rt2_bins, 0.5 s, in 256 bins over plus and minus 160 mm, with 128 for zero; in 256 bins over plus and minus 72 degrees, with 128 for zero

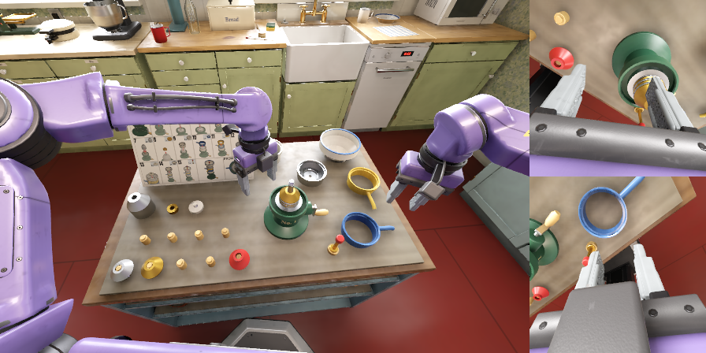R 422 -302 234, 0 0 -100, -36 -93 0, 40. L 476 42 208, -6 -5 -100, 65 -76 0, 75. Base. Camera 128 5 642, 65 4 -76, 6 -100 0

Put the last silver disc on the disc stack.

0 128 128 128 128 128 128 148 89 215 105 121 138 94 51 128 128 128
